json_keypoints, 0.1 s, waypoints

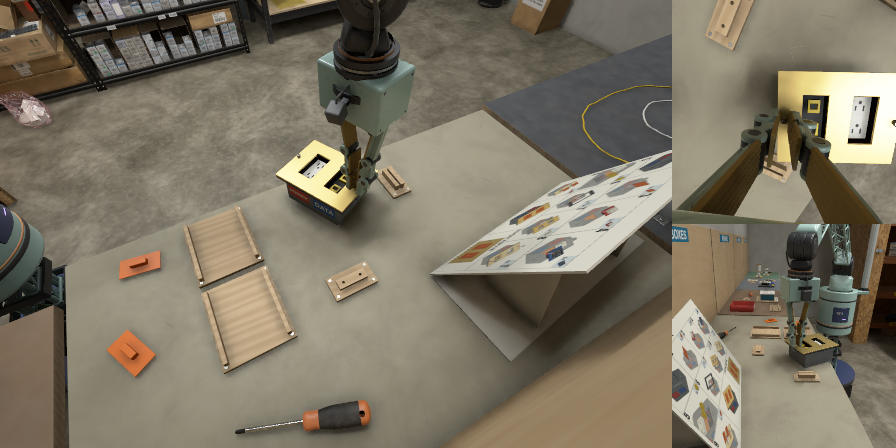R 922 -436 97, 0 0 -100, -34 94 0, 14. Base. Camera 689 -809 570, 25 52 -82, 89 -45 -1
{"arm": {"points": [921.9, -436.0, 217.2, 927.8, -452.0, 97.2, 916.2, -420.4, 97.1]}, "base": [0.0, 0.0, 0.000]}

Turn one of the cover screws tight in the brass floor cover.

{"arm": {"points": [922.1, -436.4, 217.3, 928.2, -452.1, 97.3, 915.6, -420.9, 97.3]}, "base": [0.2, -0.2, 0.000]}
